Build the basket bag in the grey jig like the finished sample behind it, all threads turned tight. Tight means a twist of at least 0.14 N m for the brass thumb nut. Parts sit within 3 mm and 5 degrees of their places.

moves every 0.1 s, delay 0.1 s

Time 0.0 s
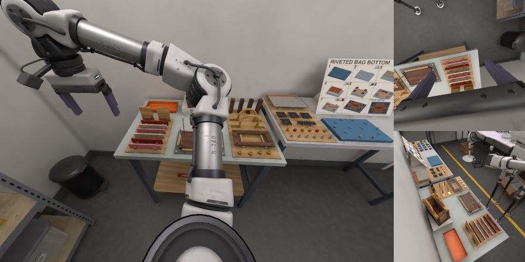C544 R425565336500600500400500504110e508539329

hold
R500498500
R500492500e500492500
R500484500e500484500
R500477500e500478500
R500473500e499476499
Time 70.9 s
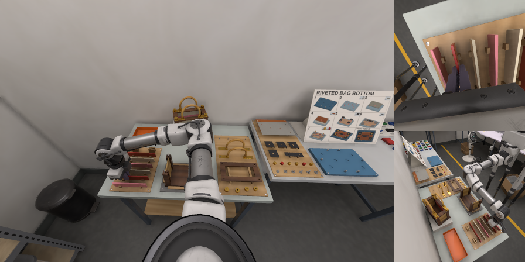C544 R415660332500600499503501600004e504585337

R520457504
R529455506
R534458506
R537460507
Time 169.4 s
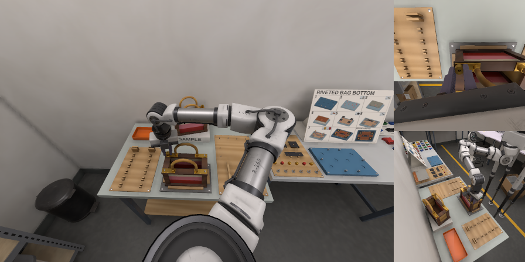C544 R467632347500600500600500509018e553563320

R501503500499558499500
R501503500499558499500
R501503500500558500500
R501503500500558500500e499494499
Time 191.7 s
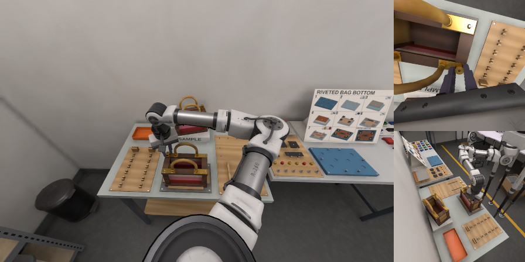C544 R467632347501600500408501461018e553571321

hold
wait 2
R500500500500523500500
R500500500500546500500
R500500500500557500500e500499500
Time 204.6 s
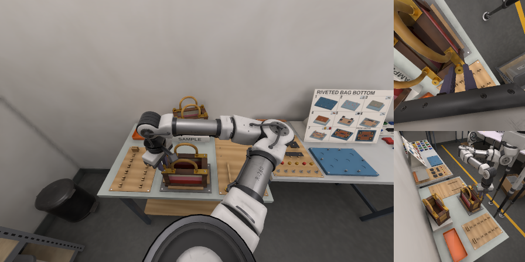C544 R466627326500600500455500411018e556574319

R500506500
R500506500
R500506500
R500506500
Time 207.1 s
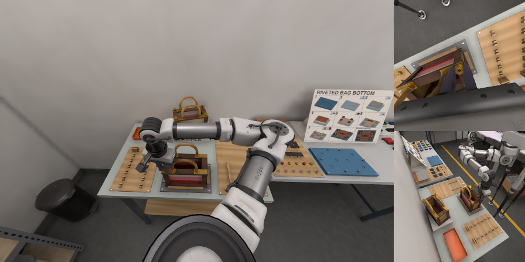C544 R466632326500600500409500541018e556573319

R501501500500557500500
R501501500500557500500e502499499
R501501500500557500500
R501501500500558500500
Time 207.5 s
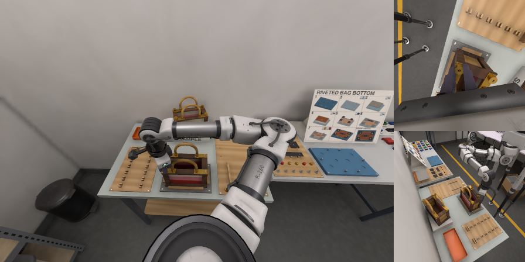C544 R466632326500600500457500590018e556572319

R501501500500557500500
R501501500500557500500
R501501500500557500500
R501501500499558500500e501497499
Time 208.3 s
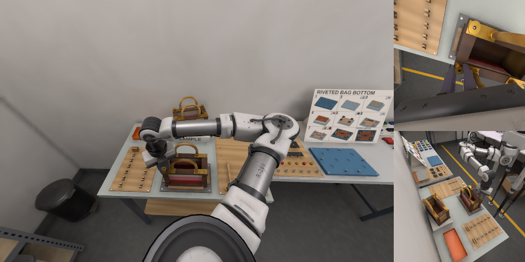C544 R466631326500600500592500539018e556567318

R501501500499557500500
R501501500499557500500
R501501500500558500500
R501501500500558499500
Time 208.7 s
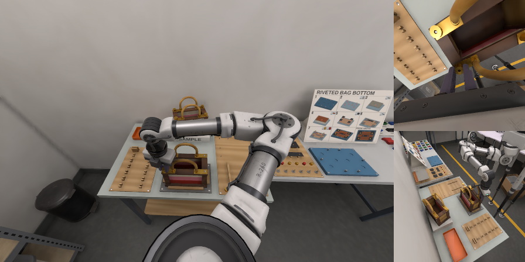C544 R466632326500600500592500461018e556565318

R500501500499554499510
R500501500499535500507
R500501500500511500500
R501501500500480500500e501506500
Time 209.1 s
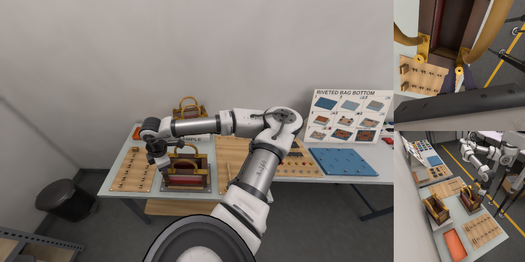C544 R466632326500600500546500411018e556562318

R500500500500456500500
R500500500500443500500
R500500500500440500500
R500500500500440500500
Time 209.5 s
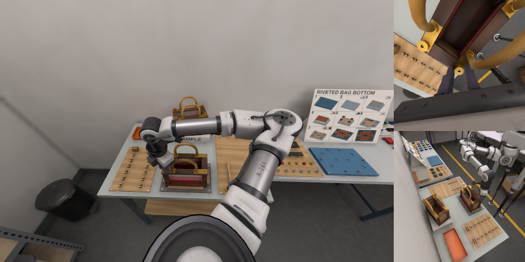C544 R467632326500600500582500442025e556564318

R500500500501441500500
R500500500501441500500e501509501
R500500500500441500500
R500500500500440500500
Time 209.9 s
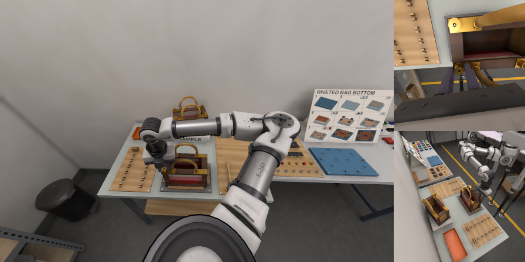C544 R467632326500600500595500532025e556568318

R500500500500440500500
R500499500500441500500
R500500500500441500500
R500500500500440500500e499509501
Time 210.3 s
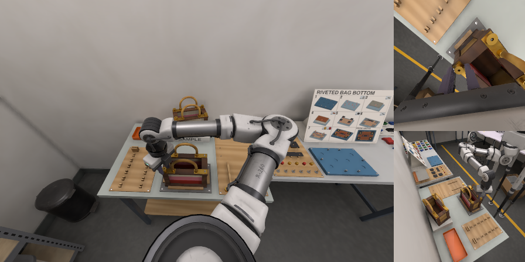C544 R467632326500600500549500587025e556569318

R500500500500440500500
R500500500500441500500
R500500500500441500500
R500500500500441500500
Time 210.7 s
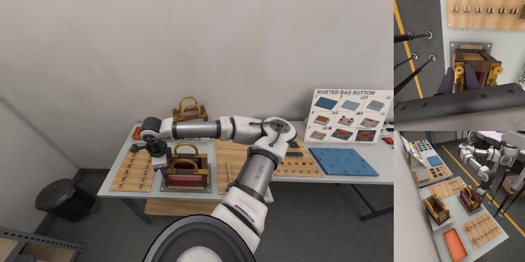C544 R467631326500600500468500595025e556572319

R500500500500440500500
R500500500500440500500
R500500500500441500500
R500500500500441500500
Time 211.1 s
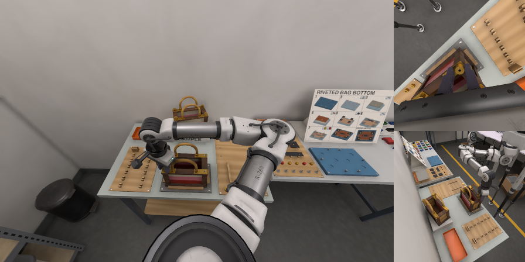C544 R467632326500600500408500539025e556573319

R500500500500441500500e501507500
R500499500500440500500
R500500500500440500500
R500500500500441500500
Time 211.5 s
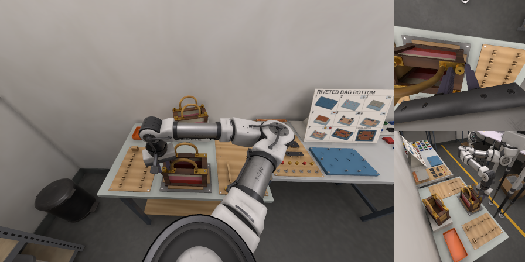C544 R467631326500600500414500449025e556575319

R500500500500445500485
R500500500500463500500
R500500500500484500500
hold
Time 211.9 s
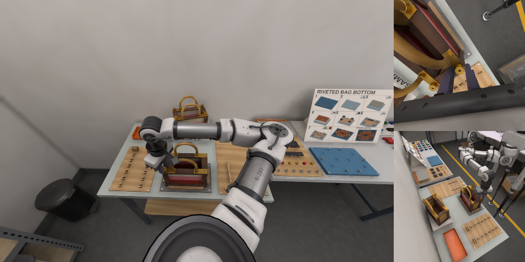C544 R467631326500600500459500409025e556576319

hold
hold
hold
R500500500500523500500
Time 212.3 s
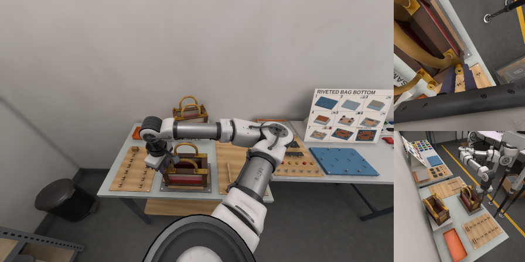C544 R467631326500600500462500408018e556576319

R500500500500546500500e499497500
R500500500500558499500
R500500500500559500500e500498500
R500500500500560500500
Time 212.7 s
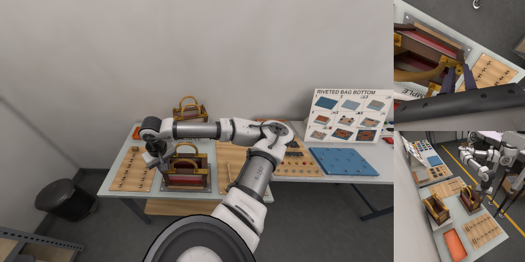C544 R466631326500600500416500446018e556575319

R500500500500560500500
R500500500500560500500
R501500500500559500500e499499500
R501500500500559500500
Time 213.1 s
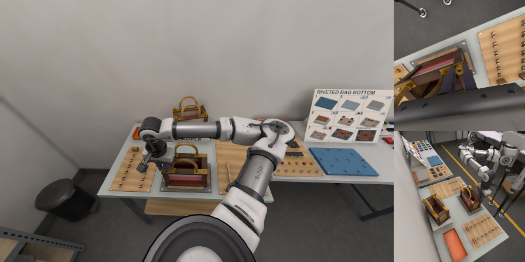C544 R466631326500600500404500527018e556573319

R501500500500560500500
R501500500500560500500
R501500500500559500500
R501500500500559500500
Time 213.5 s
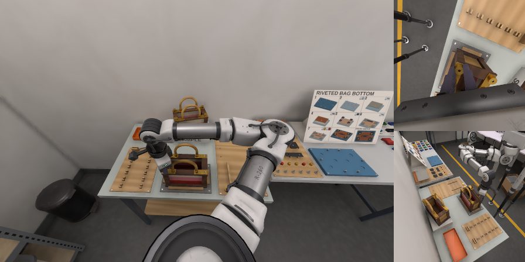C544 R466633326500600500456500590018e556573319

R501500500500560500500
R501500500499560500500
R501500500499560500500
R501500500499559499500
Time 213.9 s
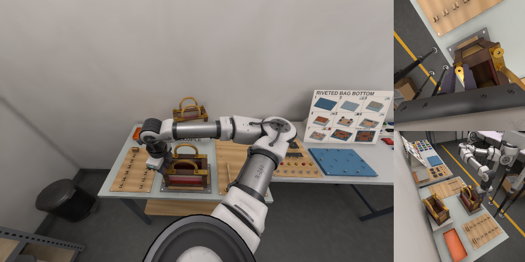C544 R466633326500600500546500589018e556570318

R501500500500559499500e499496500
R501500500500560500500
R501500500500560500500
R501501500500559500500
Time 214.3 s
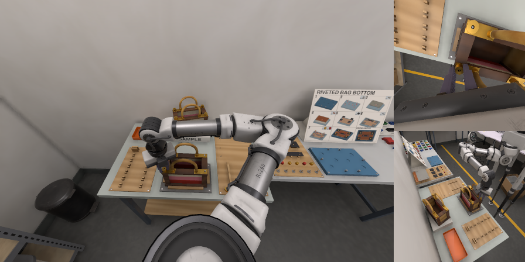C544 R466631326500600500597500525018e556567318

R501501500500559499500
R501501500500560499500e500494500
R501501500499560500500
R501501500499559500500
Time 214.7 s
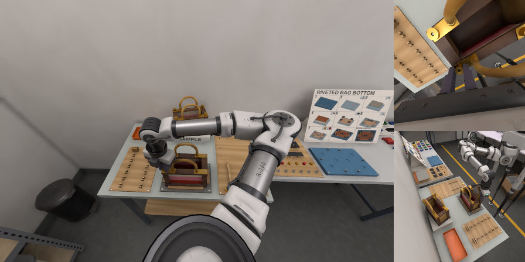C544 R466632326500600500589500454018e556565318

R500501500500556500510
R500501500500537499507
R500501500500512499500
R500500500500480500500
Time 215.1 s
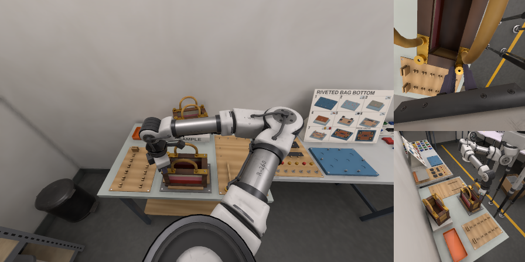C544 R466632326500600500545500411026e555562318

R500500500500455500500e501509501
R500500500500443500500
R500500500500441500500
R500500500500441500500
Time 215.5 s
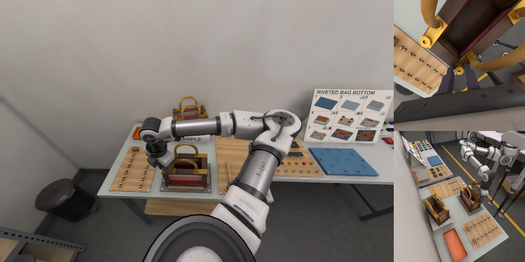C544 R466632326500600500587500451025e556564318

R500500500500441500500
R500500500500440500500
R500499500500440500500e500508501
R500499500500441500500
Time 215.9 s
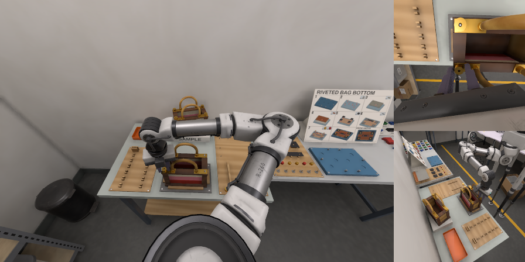C544 R467632326500600500591500542025e556567318

R500500500500441500500
R500500500500441500500
R500500500500441500500
R500500500500440500500
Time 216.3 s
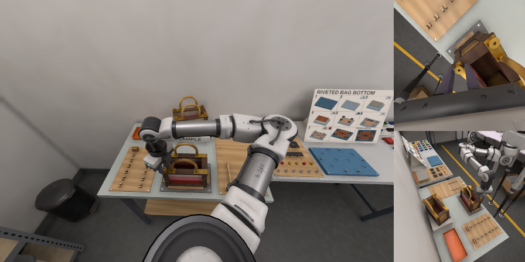C544 R467631326501600500540500592025e556569319

R500500500500440500500
R500500500500441500500
R500500500500441500500e499508501
R500500500500441500500
